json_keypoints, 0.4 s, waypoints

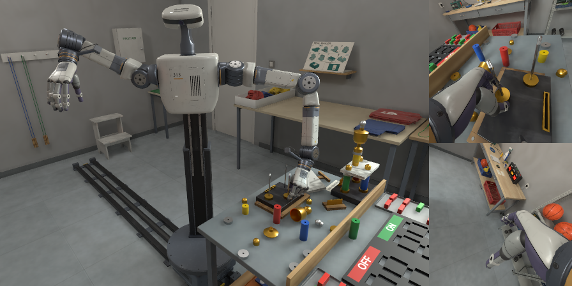R 502 -359 549, 0 0 -100, 100 0 0, 96, tips 15 -12 123, 21 106 124, 4 106 125, -13 107 122, -28 104 102. L 330 459 47, -4 -41 -91, -99 12 -1, 21, tips 15 -21 124, 15 -70 125, 6 -44 64, -10 -42 58, -22 -41 52. Base. Camera 1429 166 775, -92 -4 -38, -3 100 -3
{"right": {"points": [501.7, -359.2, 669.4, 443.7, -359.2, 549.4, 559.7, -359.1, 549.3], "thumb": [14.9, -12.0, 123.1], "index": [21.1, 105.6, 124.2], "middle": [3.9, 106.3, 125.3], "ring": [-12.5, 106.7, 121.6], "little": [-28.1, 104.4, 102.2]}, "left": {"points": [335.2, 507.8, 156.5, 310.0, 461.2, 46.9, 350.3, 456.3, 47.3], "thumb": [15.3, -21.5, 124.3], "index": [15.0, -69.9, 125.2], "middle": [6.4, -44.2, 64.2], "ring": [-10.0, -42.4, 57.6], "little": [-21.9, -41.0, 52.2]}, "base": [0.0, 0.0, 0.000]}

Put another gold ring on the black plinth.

{"right": {"points": [501.7, -358.9, 669.5, 443.6, -358.9, 549.5, 559.6, -358.8, 549.5]}, "left": {"points": [334.5, 508.0, 155.8, 307.1, 461.6, 46.2, 352.2, 456.1, 46.6], "thumb": [15.4, -17.3, 124.1], "index": [15.2, -74.5, 125.2], "middle": [6.4, -44.2, 65.2], "ring": [-10.0, -42.4, 58.6], "little": [-21.9, -41.0, 53.2]}, "base": [0.0, 0.1, 0.000]}
